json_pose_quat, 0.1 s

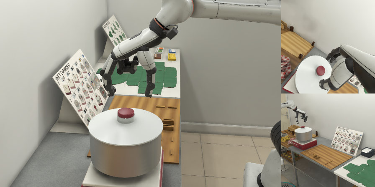R 562 134 1144, 1 0 -100, 98 18 1, 90, tips 21 11 177, 34 122 178, 9 122 178, -14 57 94, -31 56 84. Base. Camera 264 991 1541, 27 -87 -41, -95 -30 1
{"arm": {"position": [0.562, 0.134, 1.144], "rotation": [0.005, 0.639, 0.769, 0.002], "gripper": 0.090, "thumb": [0.021, 0.011, 0.177], "index": [0.034, 0.122, 0.178], "middle": [0.009, 0.122, 0.178], "ring": [-0.014, 0.057, 0.094], "little": [-0.031, 0.056, 0.084]}, "base": [0.000, 0.000, 0.000]}

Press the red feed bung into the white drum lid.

{"arm": {"position": [0.543, 0.130, 1.171], "rotation": [0.004, 0.639, 0.769, 0.000], "ring": [-0.014, 0.057, 0.093], "little": [-0.030, 0.056, 0.084]}}
